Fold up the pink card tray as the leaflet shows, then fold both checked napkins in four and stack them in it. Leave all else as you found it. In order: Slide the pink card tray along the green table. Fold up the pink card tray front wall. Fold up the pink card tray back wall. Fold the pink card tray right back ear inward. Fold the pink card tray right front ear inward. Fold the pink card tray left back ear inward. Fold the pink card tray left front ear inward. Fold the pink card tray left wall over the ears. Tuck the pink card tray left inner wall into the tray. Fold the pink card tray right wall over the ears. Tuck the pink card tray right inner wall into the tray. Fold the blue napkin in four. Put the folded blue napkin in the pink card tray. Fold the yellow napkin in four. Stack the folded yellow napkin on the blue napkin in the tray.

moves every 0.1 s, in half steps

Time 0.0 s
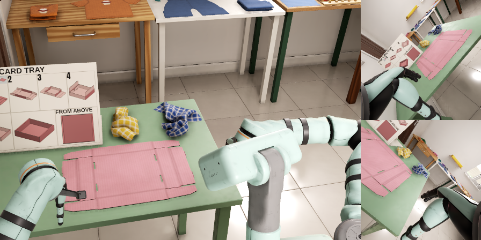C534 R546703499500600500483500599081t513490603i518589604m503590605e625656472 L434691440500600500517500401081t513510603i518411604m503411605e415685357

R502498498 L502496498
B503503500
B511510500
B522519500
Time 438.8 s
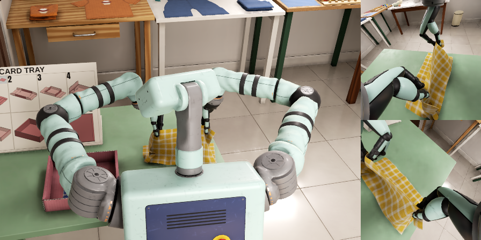C534 R530715555500583444482555582000t513533606i519540605m502539606e601664526 L488715549516583447445463425000t513467605i518458606m503462605e414673504

R500504502496500499500 L502504502496498499500
R499512506494500497500 L503512504492498499500
R499516506494502497500 L501516504492498499500
R501516506494502497500 L503516504494496499500
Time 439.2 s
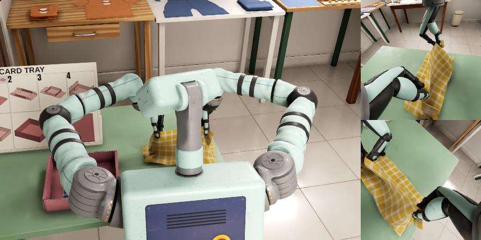C534 R530718557501581441484559579000t513533606i519540605m502539606e599665527 L488718550517580443446459427000t513467605i518458606m503462605e416674506

R501514506494502497500 L503514504494496501500
R501514504494502497500 L501514504492498501500
R501516504494502497500 L502516502492498499500
R501516506494502497500 L503516504494498499500
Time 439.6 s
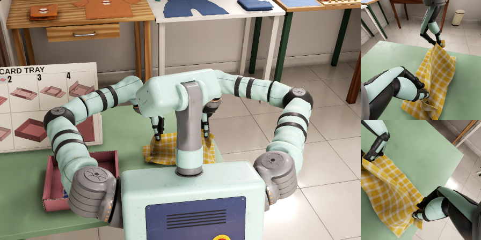C534 R530722558502577436486563576000t513533606i519540605m502539606e596667528 L489722552518577438447455428000t513467605i518458606m503462605e418677507

R499516508494502497500 L499516506494498501500
R499516508494502497500 L499518508494498501500
R501516506495502497500 L499518510494498501500
R501518506495502497500 L501518508494498501500
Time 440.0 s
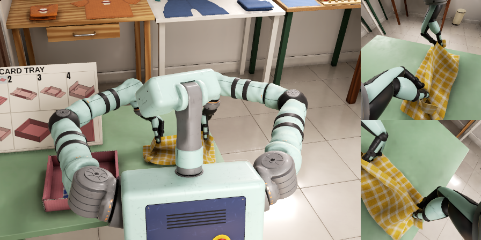C534 R530726560503574432489568573000t513533606i519540605m502539606e593670530 L489726554519573435448451430000t513467605i518458606m503462605e421680509

R499518508494502497500 L501516508494498501500
R499516508494502497500 L499516508494498501500
R499516508495502497500 L497518510494496501500
R499516508496502499500 L499516510494496503500
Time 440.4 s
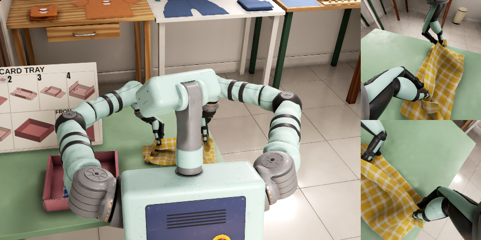C534 R530731563504570429492571569000t513533605i519540605m502539606e589673532 L489731556520570431450447432000t513467605i518458606m503462605e425683510

R499516508496502499500 L499514510494498503500
R499514508497500496500 L499514510496498503500
R501508504498500498500 L499508506
L500500500500498500500
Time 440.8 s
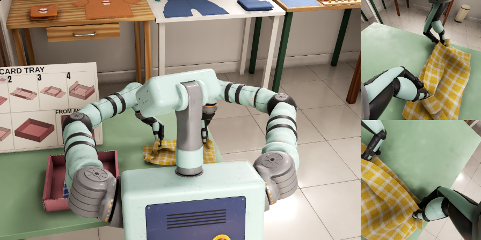C534 R530734565504567426493574567000t513533605i519540605m502539606e586675532 L489734559519568429452444433000t513467605i518458606m503462605e429684512

L499496496
hold
hold
hold
L500494498t500491497i500505498m500500499
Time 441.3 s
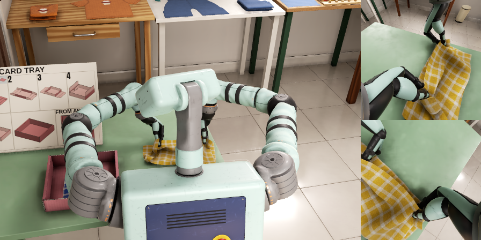C534 R530734565504568426493574567000t513533605i519540605m502539606e586675532 L489734559520568429452444432000t513467605i518458606m503462605e429684512

L500490500t500502499i500495500m500490501
L498488500t499514499i500483500m500480501
L498490500t499519499i500479500m500478501
L498492500m500486500
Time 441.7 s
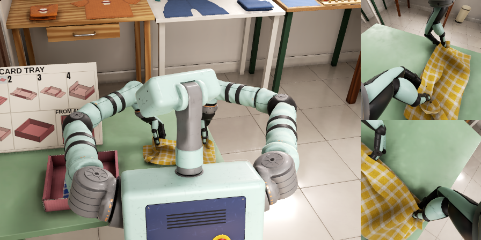C534 R530734564504568426493574567000t513533605i519540605m502539606e586675532 L489732560520568429452444432020t513477605i518444606m503445606e430684512

L500492500i500492500m500491500
L499490506
L496488513
L494484517e528508512
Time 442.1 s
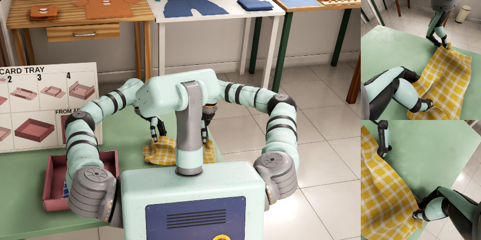C534 R530734565504568426493574567000t513533605i519540605m502539606e586675532 L488731562520568429452444433036t512485604i518436606m503436606e432683513

L495480521e536512511
L493474521e538508511
L492466515e536498511
L493464509e531494508
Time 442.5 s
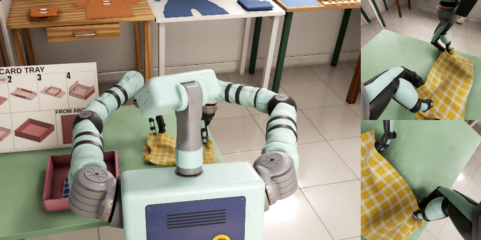C534 R530734565504568426493574567000t513533605i519540605m502539606e586676533 L487726567520568429452444433037t512485604i518436606m503436606e437684514

L493462505e525488507
L494474499e517492506
L497490496e513498504
Le511500505
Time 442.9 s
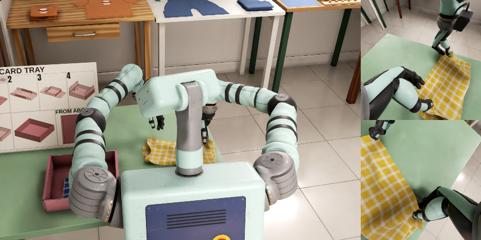C534 R530734564504568426493574567000t513533605i519540605m502539606e586675533 L486721568520568429452444432037t512485604i518436606m503436606e439682515

hold
hold
hold
hold
hold
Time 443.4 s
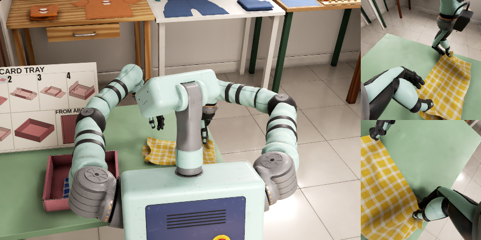C534 R530734564504568426493574567000t513533605i519540605m502539606e586675533 L486721568520568429452444433037t512485604i518436606m503436606e439682515

L499496494
hold
L499498494
L499498494
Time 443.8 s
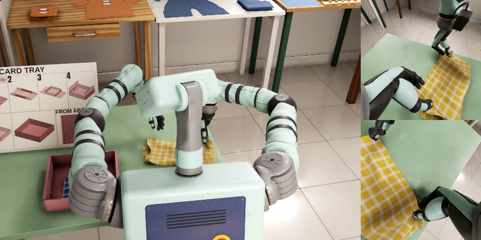C534 R530734565504568426493574567000t513533605i519540605m502539606e586676533 L486721568520568429452444432037t512485604i518436606m503436606e438682515

hold
hold
L499498496504504497500
L496502499513510490500
L490506501526516482500e466512491
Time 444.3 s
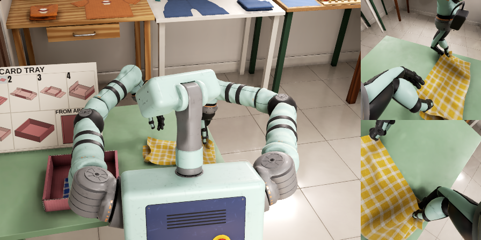C534 R530734565504568426493574567000t513533605i519540605m502539606e586676533 L486722568520570432448449432037t512485604i518436606m503436606e437683514

L482510502541524476500e443512484
L478512499555530472500e428516474
L475514495565532473500e420518465
L474512489572532478500e419518457
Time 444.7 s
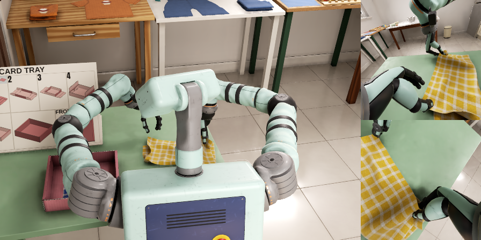C534 R530734565504568426493574567000t513533605i519540605m502539606e586675533 L481725570523588459426488433037t512485604i518436606m503436606e420685508

L474512485572530482500e423516452
L475508481569526486500e431512451
L481504478559520492500e443510455
L485498480546514496500e461506465
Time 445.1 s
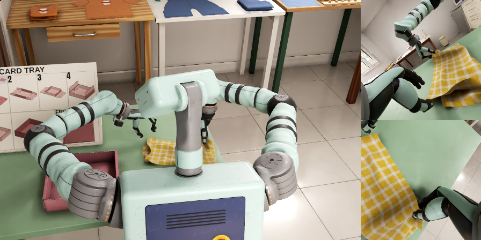C534 R530734564504568426493574567000t513533605i519540605m502539606e586676533 L477728568529596502415526454037t512485604i518436606m503436606e404687497

L492498487528508498500e479506479
L499498492
hold
L500496498500500500500
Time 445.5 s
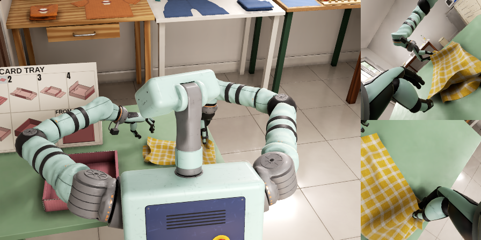C534 R530734564504568426493574567000t513533605i519540605m502539606e586676533 L475728567530595513414533460037t512485604i518436606m503436606e400687494

hold
L502496498
hold
hold
L504498501
